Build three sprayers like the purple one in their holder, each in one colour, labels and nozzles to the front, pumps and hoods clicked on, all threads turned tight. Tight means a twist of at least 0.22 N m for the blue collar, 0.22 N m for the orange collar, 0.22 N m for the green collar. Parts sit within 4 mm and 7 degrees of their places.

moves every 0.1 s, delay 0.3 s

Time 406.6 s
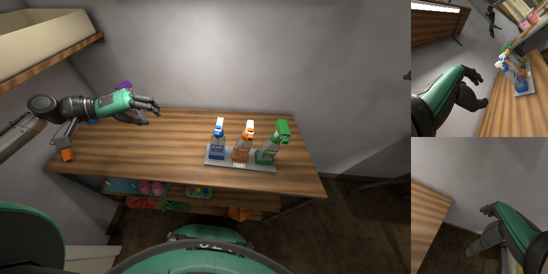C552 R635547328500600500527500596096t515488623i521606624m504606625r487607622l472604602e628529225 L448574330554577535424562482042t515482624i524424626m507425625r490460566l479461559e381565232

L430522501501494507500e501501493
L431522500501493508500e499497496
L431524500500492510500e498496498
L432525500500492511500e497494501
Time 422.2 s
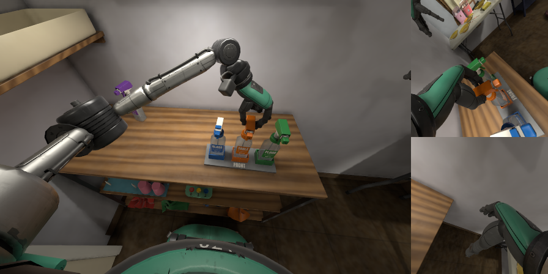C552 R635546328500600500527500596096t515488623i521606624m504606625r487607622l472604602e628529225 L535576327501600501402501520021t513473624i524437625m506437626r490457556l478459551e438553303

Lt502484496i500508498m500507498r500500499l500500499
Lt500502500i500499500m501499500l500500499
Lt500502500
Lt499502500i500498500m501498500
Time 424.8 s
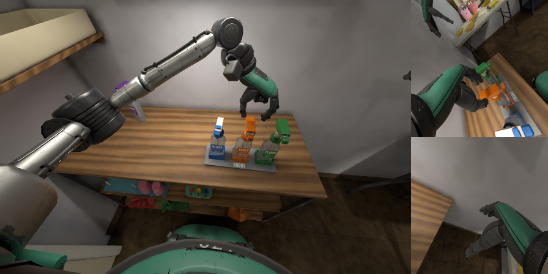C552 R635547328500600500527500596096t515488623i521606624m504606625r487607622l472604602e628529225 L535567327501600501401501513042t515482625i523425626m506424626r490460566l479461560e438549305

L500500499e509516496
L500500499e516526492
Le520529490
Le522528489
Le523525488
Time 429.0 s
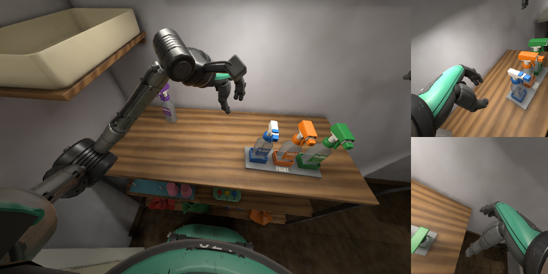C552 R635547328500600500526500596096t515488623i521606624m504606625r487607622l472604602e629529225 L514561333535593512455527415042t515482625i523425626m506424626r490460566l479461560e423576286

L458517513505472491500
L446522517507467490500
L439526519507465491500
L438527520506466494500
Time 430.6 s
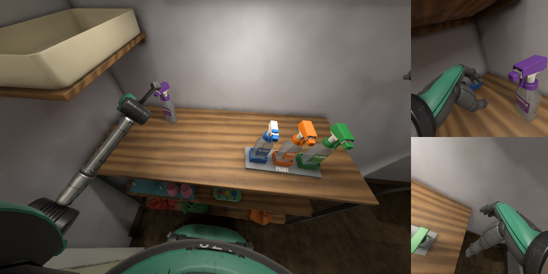C552 R635547328500600500527500596096t515488623i521606624m504606625r487607622l472604602e628529225 L422595368493587548583531455042t515482625i523425626m506424626r490460566l479461560e408587261

L445529528482487493500
L451531525483488492500
L463530519486491493500
L476527513489493495500
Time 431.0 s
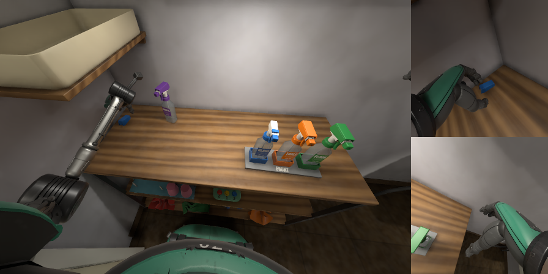C552 R635547328500600500527500596096t515488623i521606624m504606625r487607622l472604602e628529225 L400605378492596527593517466042t515482625i523425626m506424626r490460566l479461560e411583272

L486526508492494496500
L491527506494495497500
L495520503497497498500
L499509501499499499500
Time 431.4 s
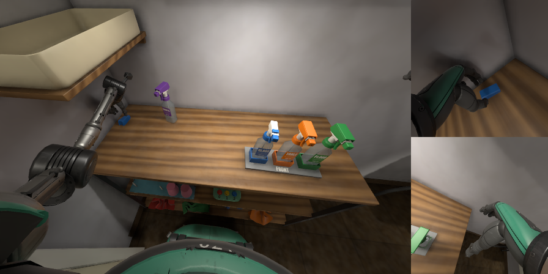C552 R635547328500600500527500596096t515488623i521606624m504606625r487607622l472604602e628529225 L386618385500600508597502478042t515482625i523425626m506424626r490460566l479461560e418570289

hold
hold
L501506500
L502512500
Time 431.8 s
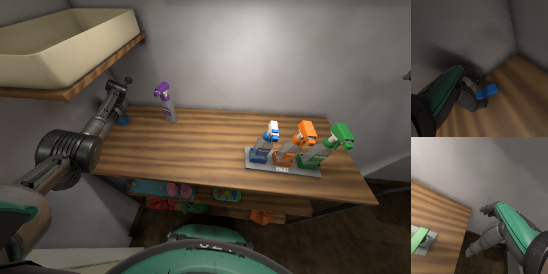C552 R635547328500600500527500596096t515488623i521606624m504606625r487607622l472604602e628529225 L385623386502600505598500480042t515482625i523425626m506424626r490460566l479461560e421566293

L502514500
L501512500
L500508500
hold
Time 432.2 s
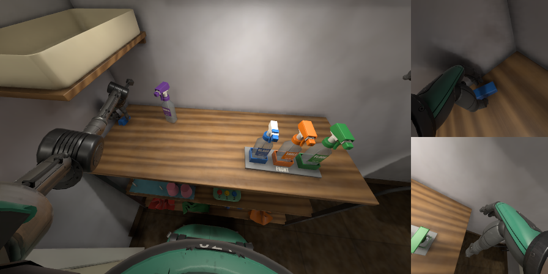C552 R635547328500600500527500596096t515488623i521606624m504606625r487607622l472604602e628529225 L385627386502600505598499480042t515482625i523425626m506424626r490460566l479461560e422566294

hold
Lt500497500i500503500m500503500
Lt500494500i500506500m500506500
hold
Lt500495500i500506500m500506500
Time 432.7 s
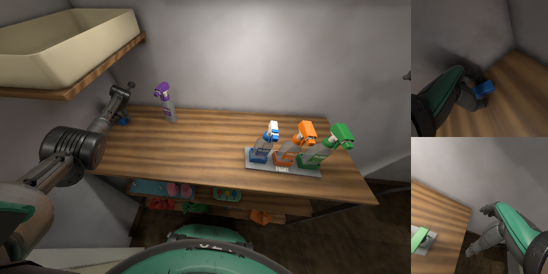C552 R635547328500600500527500596096t515488623i521606624m504606625r487607622l472604602e628529225 L385629386502600505598500480042t515482625i523425626m506425626r490460566l479461560e423565295

Lt500495500i500506500m500506500
Lt500495500i500506500m500506500
Lt500495500i500506500m500506500
Lt500500499i500502500m500503500
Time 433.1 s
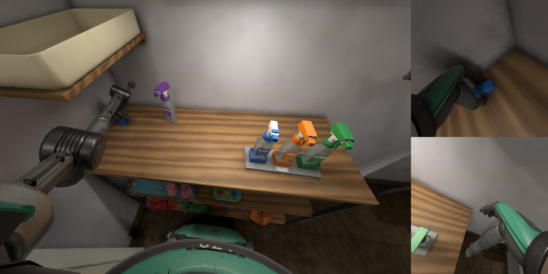C552 R635547328500600500527500596096t515488623i521606624m504606625r487607622l472604602e628529225 L385629386502600505598500480028t515475625i523433626m506432626r490460566l479461560e423565294

Lt501492498i500504499m500503498l500500499
Lt501483495i499507497m500506496r500500497l500500498
Lt502477494i499509497m500508496l501500497
Lt502479494i498509497r500500497
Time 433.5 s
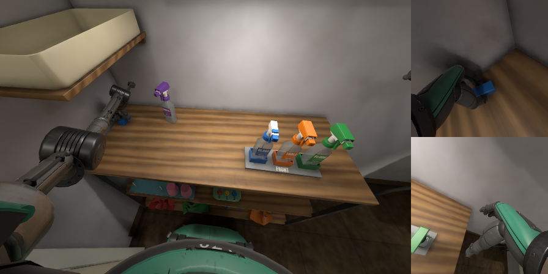C552 R635547328500600500527500596096t515488623i521606624m504606625r487607622l472604602e628529225 L385629386502600505598500480024t515475625i524436626m506436626r490460566l479461560e423565295

Li498510497m499509497r500500497l501499497
Lr500500497
Lr500500497l500500498
L500497500r500500497l500500498
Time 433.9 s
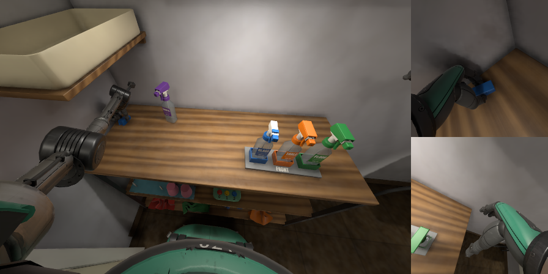C552 R635547328500600500527500596096t515488623i521606624m504606625r487607622l472604602e628529225 L385629386502600505598500480021t515472624i524436625m507436625r490460563l479461557e423565294

L500487500
L500476499500501500500r500499497l500499498
L504474494499503500500
L510478487497506499500
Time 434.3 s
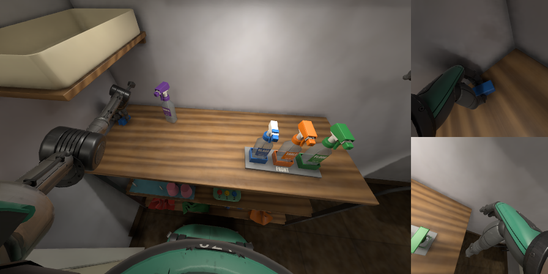C552 R635547328500600500527500596096t515488623i521606624m504606625r487607622l472604602e628529225 L385628386502600505598500480021t515472624i523436625m506436625r491460559l479460554e423565294

L520483476496511499500r499499499l500499499
L530485466495516499500e478529463
L541486459495519499500
L549484458494522498500r500499499l500499499
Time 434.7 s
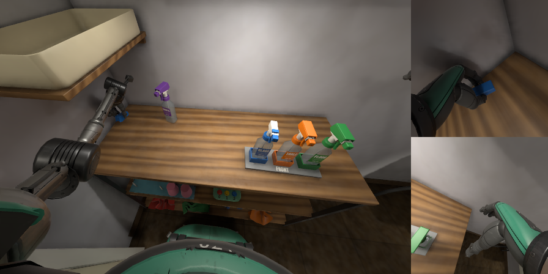C552 R635547328500600500527500596096t515488623i521606624m504606625r487607622l472604602e628529225 L389617381502600502596499472021t515472624i523436625m506436625r490459557l479459552e417573286

L554483459495523498500
L557482462495524498500
L560482465496524498500
L561480469497525498500e497505489
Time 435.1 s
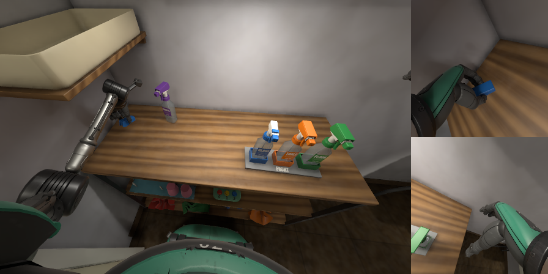C552 R635547328500600500527500596096t515488623i521606624m504606625r487607622l472604602e629529225 L408611364503600496584495446021t515472624i523436625m506436625r490458556l478458551e410583271

L562479472498526498500
L563477475499527498500
L564476477500527497500
L565475480501527497500
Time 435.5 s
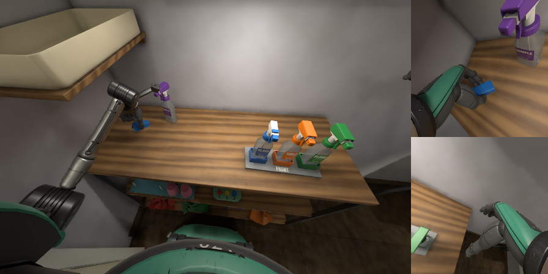C552 R635547328500600500527500596096t515488623i521606624m504606625r487607622l472604602e628529225 L432603351502600492560492421021t515472624i523436625m506436625r490458556l478458551e409586265

L565474483501528497500
L565473485502529496500
L565472486502530495500
L565472487503530494500
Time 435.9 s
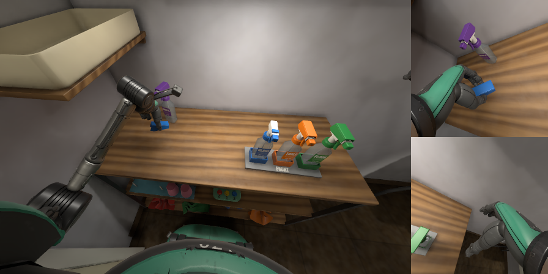C552 R635547328500600500527500596096t515488623i521606624m504606625r487607622l472604602e628529225 L458593343501600492526492404021t515472624i523436625m506436625r490458556l478458551e414587269

L565472489503531494500
L565472490504532493500e526492522
L565472491503533492500
L565472491503534491500
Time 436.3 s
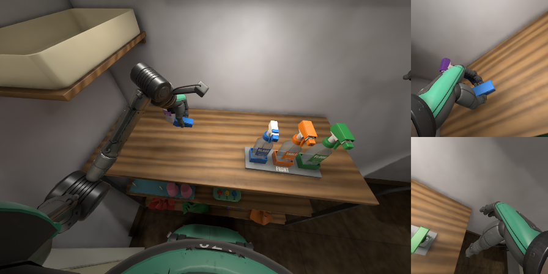C552 R635547328500600500527500596096t515488623i521606624m504606625r487607622l472604602e628529225 L484582338504600495484496401021t515472624i523436625m506436625r490458556l478458551e424586277

L566472492502536490500
L566473492502538489500e522478525
L566476492501541488500e515470528
L564480492500542488500e514463529
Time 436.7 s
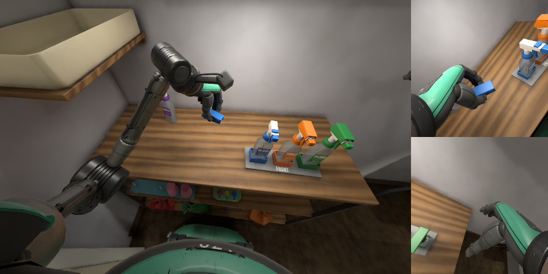C552 R635547328500600500527500596096t515488623i521606624m504606625r487607622l472604602e628529225 L511571334512599495440503420021t515472624i523436625m506436625r490458556l478458551e436582285

L560486492498543488500e519460527
L554492493497543489500e529463521
L543499495497537490500e536475512
L531506496498529492500
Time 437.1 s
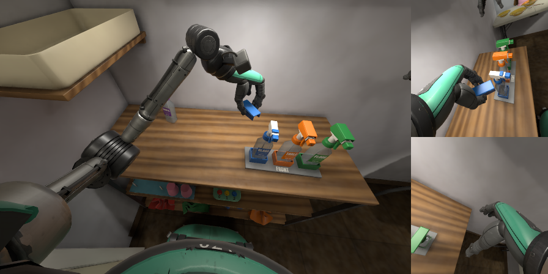C552 R635547328500600500527500596096t515488623i521606624m504606625r487607622l472604602e628529225 L537563330520597485406514468021t515472624i523436625m506436625r490458556l478458551e443567297

L519514497499523495500
L511518498499519496500
L506515499500513498500e513493500
L502507499500506499500
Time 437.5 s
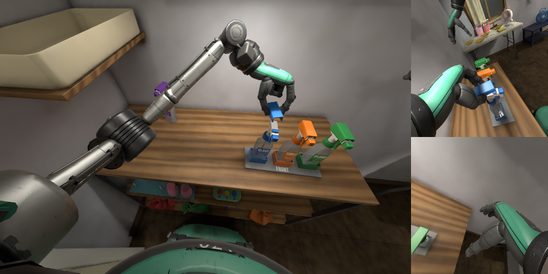C552 R635547328500600500527500596096t515488623i521606624m504606625r487607622l472604602e628529225 L550565327520594472403523511021t515472624i523436625m506436625r490458556l478458551e457559300

L500501500
hold
hold
L500502500501499500500
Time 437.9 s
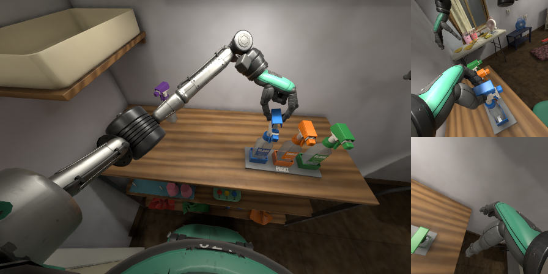C552 R635547328500600500527500596096t515488623i521606624m504606625r487607622l472604602e628529225 L552569327518594469406525523021t515472624i523436625m506436625r490458556l478458551e460558300

L501506500501498500500t501481494r500499500
L501509500501498500500
L500508500
L501505499
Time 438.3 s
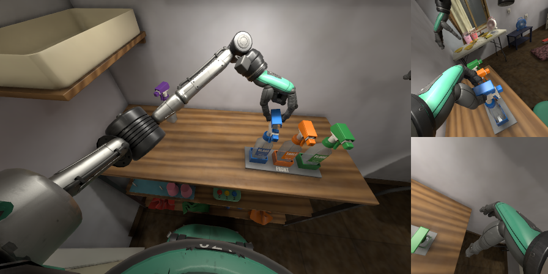C552 R635547328500600500527500596096t515488623i521606624m504606625r487607622l472604602e628529225 L552570327518594471406525522021t515472624i523436625m506436625r490457556l478458551e460559300

L503502499e499496502
L506500498502500507500e503482507
L507500498504500517500e511465510
L507501498505500519500e515464508
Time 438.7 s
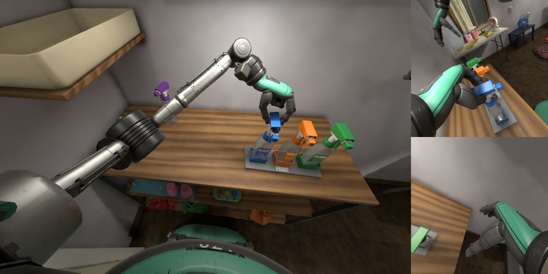C552 R635547328500600500527500596096t515488623i521606624m504606625r487607622l472604602e628529225 L553573327519594471406525521021t514472624i523436625m506436625r490457556l478458551e459559300

L504503499504500514500e512475504
L500506499502500507500e505488503
L498505500e499495502
L497505501e496498502
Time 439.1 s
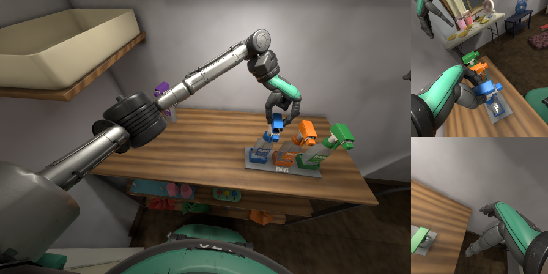C552 R635547328500600500527500596096t515488623i521606624m504606625r487607622l472604602e628529225 L554574326498597476402503522021t514472624i523436625m506436625r490457556l478458551e464547303

L499504500e497498501
L500503499e498499501
hold
hold
